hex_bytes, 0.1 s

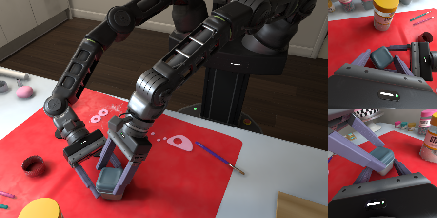R -145 629 406, 61 44 -66, -74 0 -68, 74. L -139 585 398, -45 83 -33, -60 0 80, 81. Camera 652, 0 67 75, 100 0 0

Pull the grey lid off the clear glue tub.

7FF8047FD8008008006AF8288007BE8008008005A2
